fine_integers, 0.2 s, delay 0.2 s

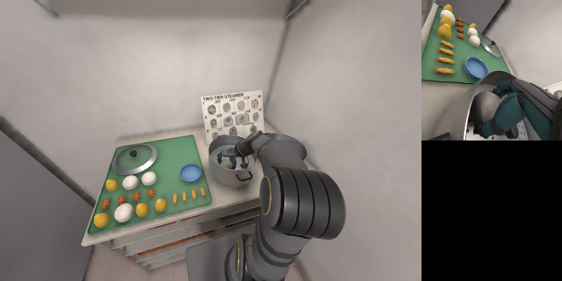R 414 -54 101, 0 0 -100, 76 65 0, 54, tips 13 5 104, 17 72 105, 3 72 105. Base. Camera 21 135 618, 73 -21 -65, -27 -96 0
41397,-5411,10063,13138,28510,-43,5382,1263,542,10424,1741,7191,10504,345,7178,10484,0,0,0

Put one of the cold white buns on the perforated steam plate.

41357,-5378,9147,13138,28499,-52,5777,1254,294,10421,1742,7294,10504,345,7431,10484,11,9,-2
